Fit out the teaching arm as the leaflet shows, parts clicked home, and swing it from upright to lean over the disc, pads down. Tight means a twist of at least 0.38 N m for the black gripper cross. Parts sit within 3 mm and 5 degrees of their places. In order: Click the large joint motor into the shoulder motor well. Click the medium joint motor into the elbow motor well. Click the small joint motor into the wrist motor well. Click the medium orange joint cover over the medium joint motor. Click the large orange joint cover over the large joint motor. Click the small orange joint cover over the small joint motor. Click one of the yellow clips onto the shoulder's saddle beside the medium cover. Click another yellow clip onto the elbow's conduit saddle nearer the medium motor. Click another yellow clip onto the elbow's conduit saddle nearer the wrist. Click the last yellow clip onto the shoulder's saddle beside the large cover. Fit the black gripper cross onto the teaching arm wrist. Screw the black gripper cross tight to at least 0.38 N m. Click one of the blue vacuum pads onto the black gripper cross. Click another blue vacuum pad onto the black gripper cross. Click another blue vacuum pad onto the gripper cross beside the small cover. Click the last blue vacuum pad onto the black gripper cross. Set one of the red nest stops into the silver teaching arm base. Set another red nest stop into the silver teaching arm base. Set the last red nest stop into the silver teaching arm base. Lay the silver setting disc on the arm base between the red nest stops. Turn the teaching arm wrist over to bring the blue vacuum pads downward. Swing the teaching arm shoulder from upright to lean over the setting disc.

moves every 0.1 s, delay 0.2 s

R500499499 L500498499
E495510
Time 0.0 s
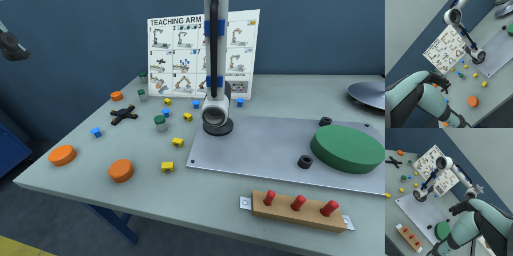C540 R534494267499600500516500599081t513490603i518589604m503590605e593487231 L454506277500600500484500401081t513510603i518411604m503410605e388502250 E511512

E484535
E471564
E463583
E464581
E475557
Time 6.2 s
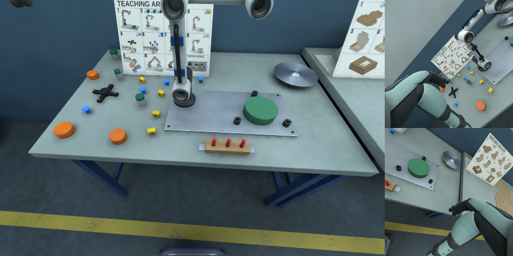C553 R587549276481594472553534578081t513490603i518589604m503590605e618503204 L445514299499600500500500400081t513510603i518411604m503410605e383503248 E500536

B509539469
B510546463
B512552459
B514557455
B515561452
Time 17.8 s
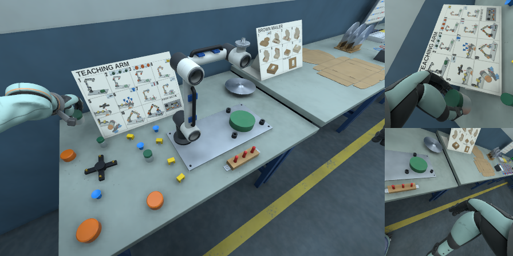C546 R588556289481594472553534578081t513490603i518589604m503590605e621502214 L395595355468593519492518402033t513484604i518439605m503439605e378550257 E500536

hold
hold
hold
hold
hold
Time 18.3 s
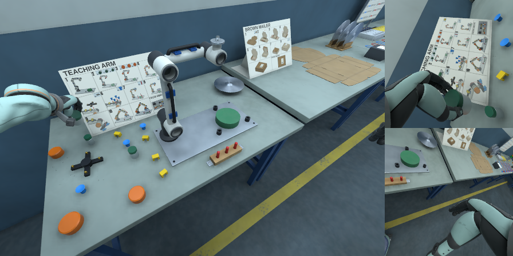C546 R586556290481594472553534578081t513490603i518589604m503590605e616502217 L392595356468593519493518402033t513484604i518439605m503439605e372550258 E500536

hold
hold
hold
hold
hold
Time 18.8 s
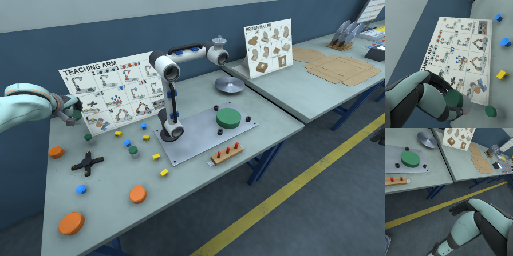C546 R587556290481594472553534578081t513490603i518589604m503590605e616502216 L393594356467593519492518402033t513484604i518439605m503439605e372550258 E500536

L517501495502502504500
L535506490504505508500
L543509487505507511500
L546511485505508512500
L545513482506508513500
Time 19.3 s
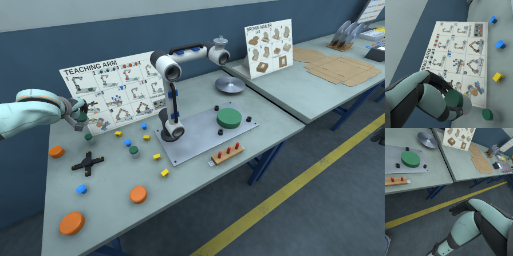C546 R587556290481594472553534578081t513490603i518589604m503590605e617502216 L401596354463590523488520403033t513484604i518439605m503439605e374552259 E500536

L543513480506508514500
L541512480506509514500
L539511480506509513500e514524513
L538511481506508513500e516524514
L537511481506508514500
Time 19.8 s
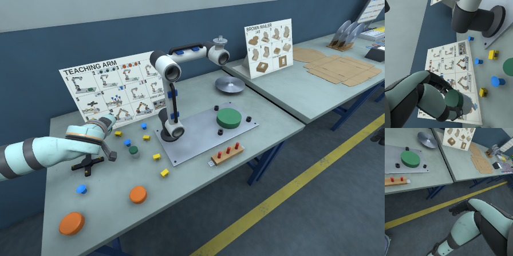C546 R587556290481594472553534578081t513490603i518589604m503590605e617502216 L424603345447575540467525409033t513484604i518439605m503439605e378565265 E500536

L537510481506509514500
L537509481506509514500
L537508482506509513500e525524512
L538507483506509513500e527521512
L539506485506508514500e529519513
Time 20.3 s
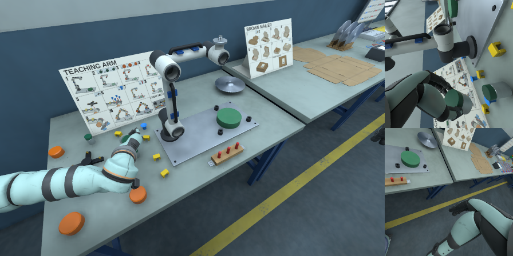C546 R587556290481594472553534578081t513490603i518589604m503590605e616502216 L445609335438553557446523419033t513484604i518439605m503439605e389580272 E500536

L539506486506508514500
L541505488506509513500
L542503491506509513500
L544501495506509514500e537505517
L546500499506509513500e540499519
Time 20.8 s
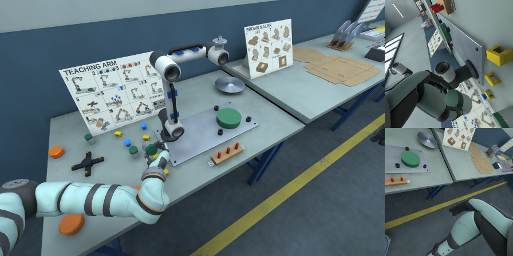C546 R587556290481594472553534578081t513490603i518589604m503590605e616502216 L467613328438529573428515432033t513484604i518439605m503439605e405591278 E500536

L543498506505508512500e537494518
L535497512504507510500e531489517
L521497516503505507500e519485515
L508496518502504505500
L501496512
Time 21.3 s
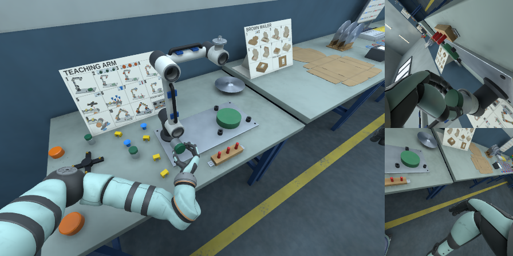C546 R587556290481594472553534578081t513490603i518589604m503590605e616502216 L491613331445506583417503445033t513484604i518439605m503439605e425591287 E500536

L498498503500501501500
hold
L499498499
hold
hold
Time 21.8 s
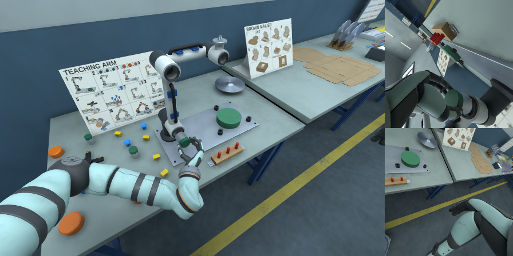C546 R587556290481594472553534578081t513490603i518589604m503590605e616502216 L494612336448501585415499448033t513484604i518439605m503439605e427586290 E500536

hold
L498499499
hold
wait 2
L496498503503501501500
L493498507506503503500
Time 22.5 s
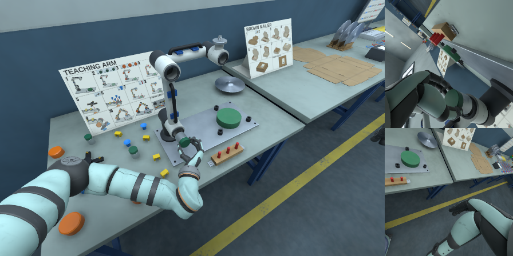C546 R587556290481594472553534578081t513490603i518589604m503590605e616502216 L493612336448501585415499448033t513484604i518439605m503439605e427586290 E500536

L493498509505502503500
L492497511
L492498512
L492498511
L494498508t501479495m501506499
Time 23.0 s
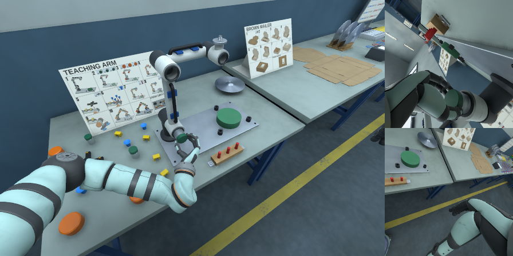C546 R587556290481594472553534578081t513490603i518589604m503590605e616502216 L490612341450495587413500450033t513484604i518439605m503439605e425583292 E500536

hold
hold
L496499503t501484497i499510498m501505499
Lt500494499i500503499m500502499
Lt500501500i500499500m500499500
Lt500501500i500499500m500499500
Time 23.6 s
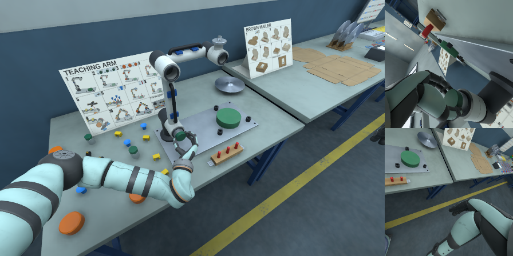C546 R587556290481594472553534578081t513490603i518589604m503590605e616502217 L489612344450495587413500450033t513484604i517439605m504439605e424582293 E500536

Lt500502500i500499500m500498500
L500498498500500499500t500502500i500498500m500498500
L506497488498500498500t500505500i500495500m500494500e504502500
L511497479496500498500t500496500i500502500m500503500
L507498485t500489500i500509500m500510500
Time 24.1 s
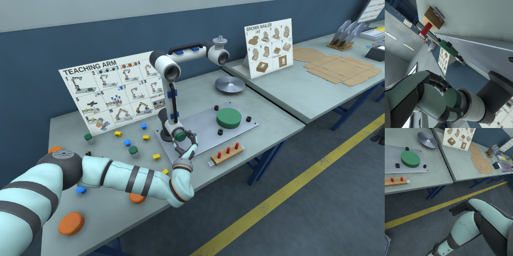C546 R587556290481594472553534578081t513490603i518589604m503590605e616502216 L489612343450495586413500450039t513487604i518435605m503436605e424581292 E500536

Lt500487500i500512500m500512500
Lt500494500i500506500m500505500
Lt501492498i500505499m500503499
Lt500499500i500502500m500502500
L499498499t500497500i500503500m500503500
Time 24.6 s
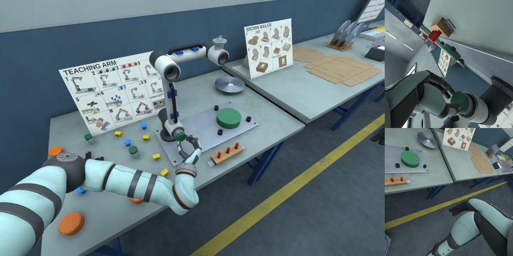C546 R587556290481594472553534578081t513490603i518589604m503590605e616502216 L492612339450499587413500450021t513477605i518444605m503444605e425584292 E500536

Lt500501500i500499500m500501500
L499498500t500492498i500506499m500503499
L496499504t500499500i500501500m500501500
L494499508t500497500i500502500m500501500
L493498510t501491497i500505498m500504499
L490498513t501484494i499509496m500506498
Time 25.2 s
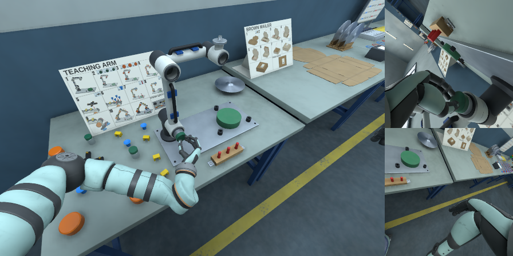C546 R587556290481594472553534578081t513490603i518589604m503590605e616502216 L491612340450499587413500450010t513471603i518449605m503448605e425583292 E500536

L489498517t501484494i499508497
L489499518t501490497i500504499m500502500
Lt500497500i500501501
L494499508t501499500i500499501m500498501
Lt500501501i500498501m500497501
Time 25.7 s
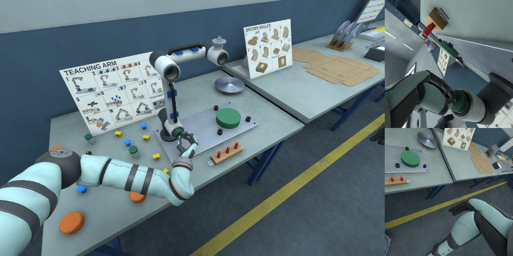C546 R587556290481594472553534578081t513490603i518589604m503590605e616502218 L489611345450499587413500450000t513463600i517456602m503454602e423581293 E500536

Lt500503502i500496502m500496502
L494499506t500505502i501495502m500495502
L499499498t500507503i501494503e503500501
L505500488499499499500e506506499
L507499478496499497500t499509502i500492502m500494502e504512495
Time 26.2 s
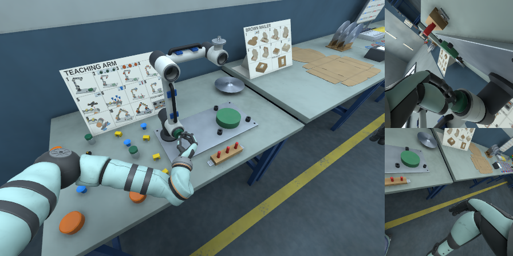C546 R587556290481594472553534578081t513490603i518589604m503590605e616502218 L489611344450499587413500450000t513464601i517455603m504452603e423581293 E500536

L504497473492498495500t499515501i500487501m500488501e499513493
L495498475488497494500t500518501i500483501m500484501
L486499480486497492500t500515500i500487500m500487500
L480501487486496491500
L477502493486496491500t500504500
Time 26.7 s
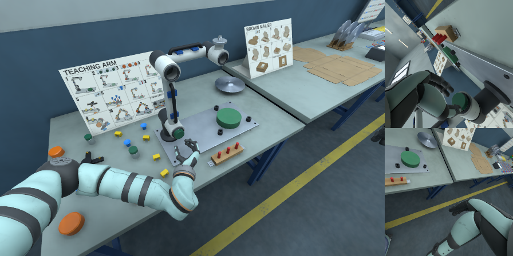C546 R587556290481594472553534578081t513490603i518589604m503590605e616502216 L489612332448517584415499447035t513483605i518436606m503436606e422586290 E500536

L477501496486496491500
L478500498486496490500e476488495
L478500500486497490500
L478500503486497490500
L478500504485497490500
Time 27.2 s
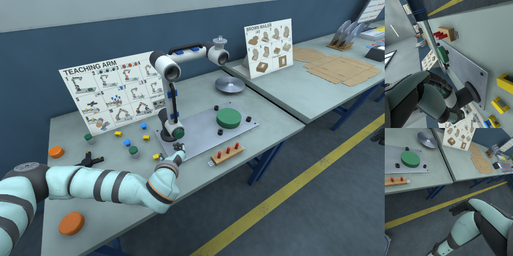C546 R587556290481594472553534578081t513490603i518589604m503590605e616502216 L478615329449548571419499442045t513490605i518432606m503432605e409584285 E500536

L479500506486497490500
L479500507486497489500
L479500507486497489500
L479499508486498489500
L478499509486498489500
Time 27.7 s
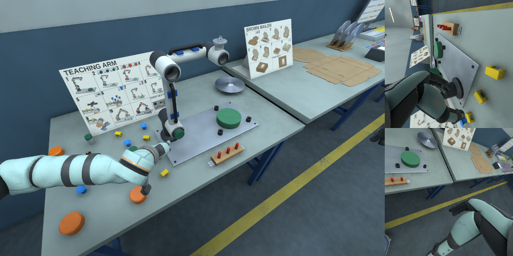C546 R587556290481594472553534578081t513490603i518589604m503590605e616502216 L466616332458575551422498438045t513490605i518432606m503432605e396574281 E500536

L478500509487498489500
L478500510487499488500
L477501510487499488500
L477501510487499488500
L476502510486499488500
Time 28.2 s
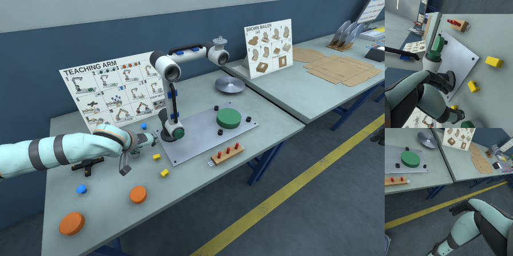C546 R587556290481594472553534578081t513490603i518589604m503590605e616502216 L456618336473591530423498436045t513490605i518432606m503432605e385564275 E500536

L474503509487500488500
L475505508488500489500
L478507506490500490500
L487505502495500494500e500501500
hold
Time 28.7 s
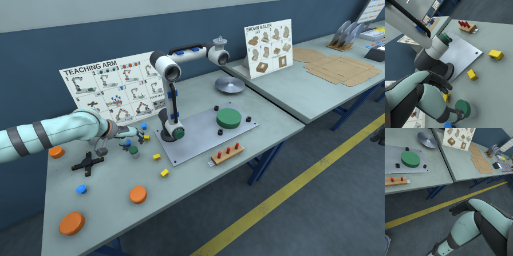C546 R587556290481594472553534578081t513490603i518589604m503590605e617502216 L442621341496600504424500435045t513490605i518432606m503432605e381559271 E500536

hold
hold
hold
hold
hold
L501498499
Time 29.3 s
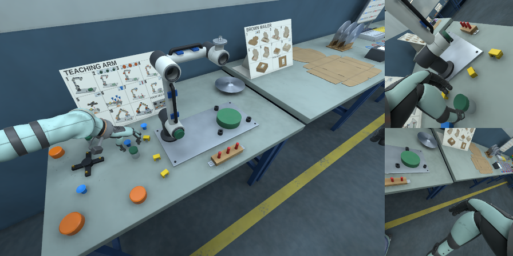C546 R587556290481594472553534578081t513490603i518589604m503590605e617502216 L440622341500600501424500435045t513490605i518432606m503432605e380558270 E500536

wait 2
L500499499
hold
L500503499499500500500
L500509499
L500512499
L500512499500501500500
